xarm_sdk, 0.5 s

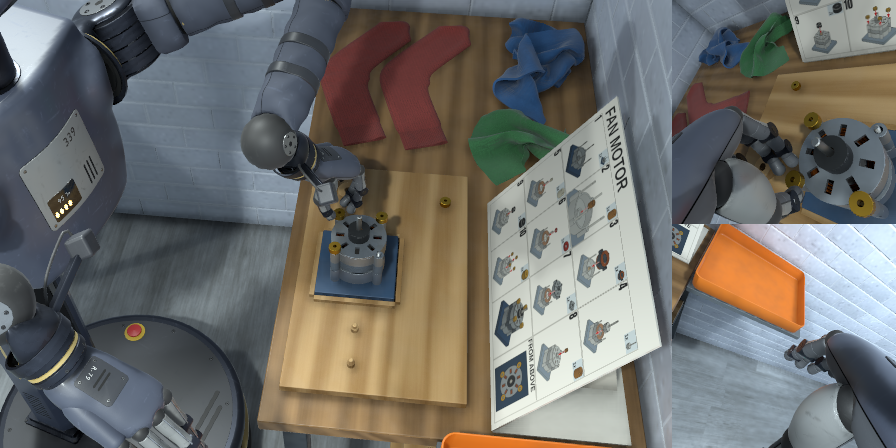R 404 -271 277, 0 0 -100, 100 0 0, 96, tips 15 -12 123, 21 106 124, 4 106 125, -13 107 122, -28 104 102. L 424 206 120, 0 0 -100, -50 -87 0, 17, tips 15 -32 124, 24 -63 125, 7 -64 125, -10 -40 65, -21 -39 59. Camera 721 -523 1049, -24 58 -78, 92 38 0
right.set_servo_cartesian([404.2, -271.2, 277.3, -179.9, 0.0, 90.0])
right.set_gripper_position(850)
right.move_thumb(14.9, -12.0, 123.1)
right.move_index(21.1, 105.6, 124.2)
right.move_middle(3.9, 106.3, 125.3)
right.move_ring(-12.5, 106.7, 121.6)
right.move_little(-28.1, 104.4, 102.2)
left.set_servo_cartesian([424.3, 205.9, 119.9, 179.9, 0.0, -30.0])
left.set_gripper_position(149)
left.move_thumb(15.0, -31.7, 123.7)
left.move_index(23.8, -63.4, 124.8)
left.move_middle(6.6, -63.7, 124.5)
left.move_ring(-10.0, -40.2, 65.4)
left.move_little(-21.3, -39.0, 59.0)

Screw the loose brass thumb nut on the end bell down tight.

right.set_servo_cartesian([404.2, -271.3, 277.2, -179.9, 0.0, 89.9])
left.set_servo_cartesian([424.6, 205.7, 118.4, 179.9, 0.0, -30.0])
left.set_gripper_position(107)
left.move_thumb(14.9, -33.8, 124.1)
left.move_index(23.9, -58.4, 125.3)
left.move_middle(6.0, -59.7, 125.2)
left.move_ring(-9.7, -40.3, 65.8)
left.move_little(-21.3, -39.0, 59.8)
